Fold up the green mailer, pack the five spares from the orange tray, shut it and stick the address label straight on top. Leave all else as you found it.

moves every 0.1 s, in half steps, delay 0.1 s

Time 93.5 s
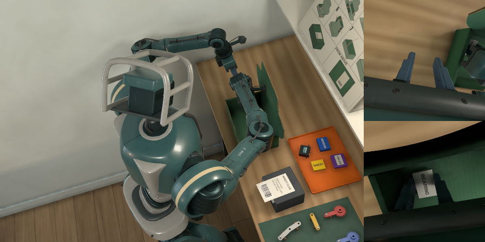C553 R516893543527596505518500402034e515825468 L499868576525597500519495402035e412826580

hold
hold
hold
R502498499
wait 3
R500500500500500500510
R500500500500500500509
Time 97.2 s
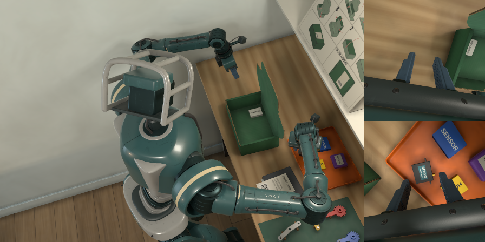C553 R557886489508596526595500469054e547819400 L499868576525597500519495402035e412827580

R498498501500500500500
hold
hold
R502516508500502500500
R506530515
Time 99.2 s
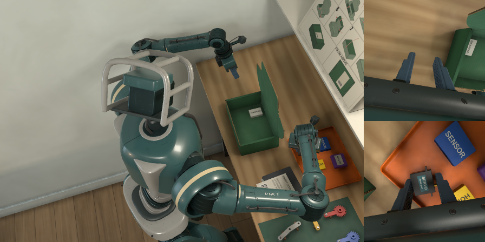C553 R558893492509596526594500467041e546823404 L499868576525597500519495402035e412827580

R516438456500502500500
R527438427500506500500
R509436414500516500500e492460417
R477436423500524500500e487460422
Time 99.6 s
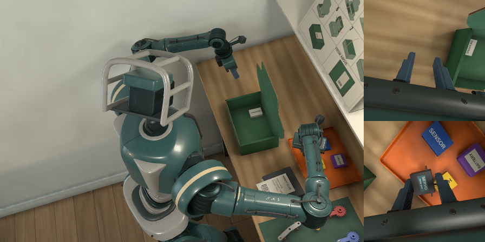C553 R561879480510596526593500464041e546815389 L500868576525597500519495402035e412826580

R437444451498532501500
R407456479498540501500
R393472511498542501500
R390484533500540500500
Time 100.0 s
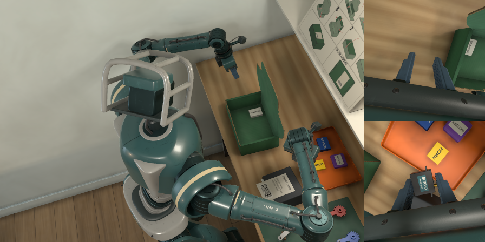C553 R549869471516596523583500444041e545811383 L499868575525597500519495402035e412827580

R396492553500540500500
R403498567500540500500e515514627
R417504580501540502500e501514642
R430508591501538502500
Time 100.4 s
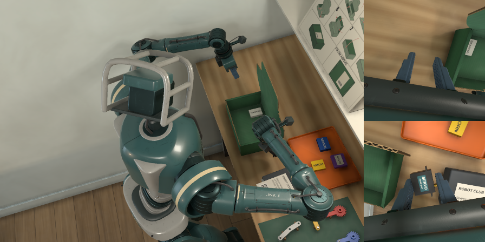C553 R527866481522596517563499422041e548814404 L499868575525597500519495402035e412827580

R448512602502536499500
R466514609502534499500
R486516612503532501500
R503520614503528501500
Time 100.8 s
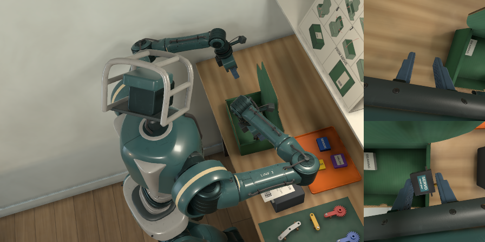C553 R515869503526596510539499408041e543818434 L499868576525597500519495402035e412826580

R520524606502524499500e453500582
R527532595502520499500
R522550559502512499500
R514570524
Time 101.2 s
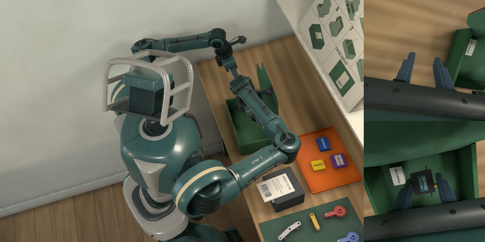C553 R517874526527596505520499402041e532819453 L499868576525597500519495402035e412826580

R510572506
R507564500
R503548498
R502534499
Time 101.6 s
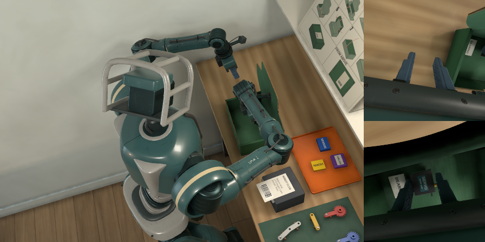C553 R519889529527596505518500402041e528827455 L500868575525597500519495402035e412826580

R502516499
R499506498
hold
hold
R500502500500500500510
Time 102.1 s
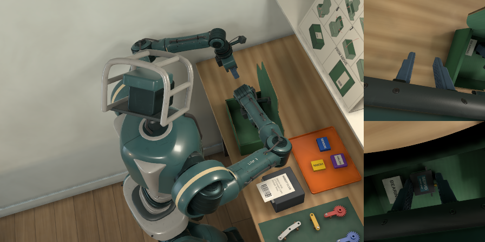C553 R519893529527596505518500402041e527829455 L499868576525597500519495402035e412826580

R500502500500500500509
hold
hold
R497476499e507482500
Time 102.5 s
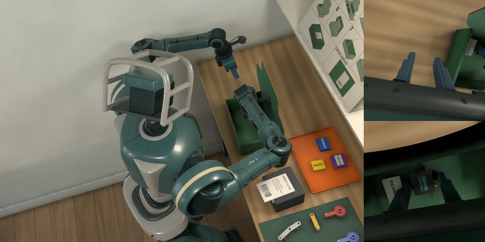C553 R519893529527596505518500402050e527829455 L499868576525597500519495402035e412826580

R492436498e514464501
R490410494500500500504e518458499
R490406490e519456496
R493416467
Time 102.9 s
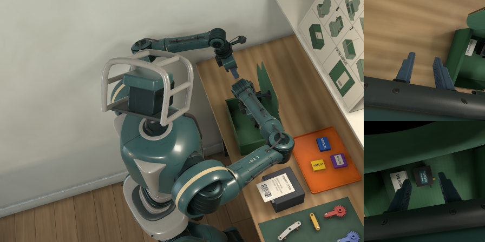C553 R518882528527596505518500402054e529823455 L499868576525597500519495402035e412826580

R493436432499502498500
R500454403
R509462391499502498500e548484419
R520468390499502498500e549460412
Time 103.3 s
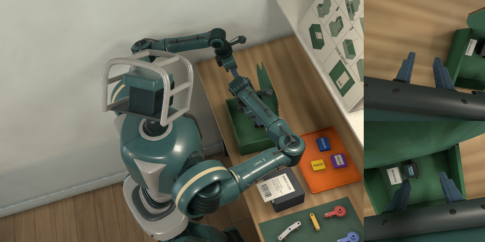C553 R517867515528596506518500402054e537817446 L499868576525597500519495402035e412827580

R529474389499504498500e544460403
R538482389499504498500e535476392
R547488390
R560500399499502498500
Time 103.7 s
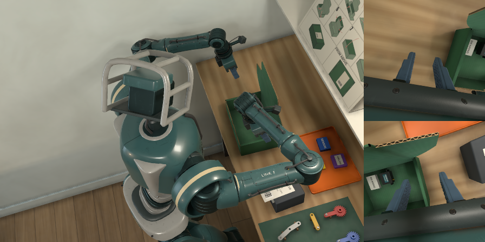C553 R523861491530595506516501401054e547810424 L499868576525597499519495402035e412827580

R572512408
R582528425499502498500
R589544447
R591556473498502497500
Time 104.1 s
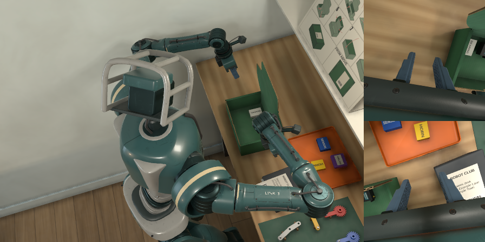C553 R540864470532595505515501401054e547812394 L499868575525597500519495402035e412826580

R589568498
R584576521499502498500
R575580538501502497500
R555562535
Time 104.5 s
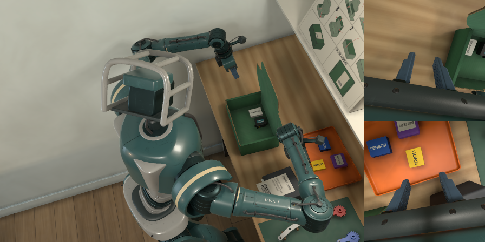C553 R557877470533594504513500401054e547816393 L499868575525597500519495402035e412826580

R525530520
hold
hold
hold
